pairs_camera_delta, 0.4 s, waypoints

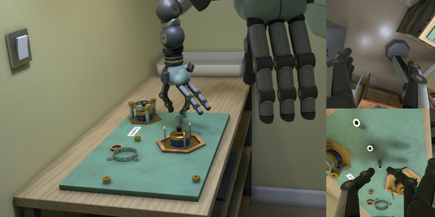R 44 0 1418, 7 94 32, 81 13 -57, 27, tips 0 -23 145, 23 102 129, 0 22 147, -23 102 129. L 128 -25 545, 6 95 32, -9 -31 95, 126, tips 0 76 145, 23 -74 147, 0 -74 147, -23 -74 147. Base. Camera 540, -6 -95 -32

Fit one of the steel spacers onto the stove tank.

R: position x=+0 y=+21 z=+9 rotation rx=+0.0 ry=+0.1 rz=+0.1 thumb thumb_x=+0 thumb_y=+0 thumb_z=+0 index index_x=+0 index_y=+1 index_z=+0 middle middle_x=+0 middle_y=+0 middle_z=+0 ring ring_x=+0 ring_y=+0 ring_z=+0 | L: position x=+0 y=+0 z=+0 rotation rx=+0.0 ry=+0.0 rz=+0.1 | base forward=+0 left=+0 turn_left=+0.0
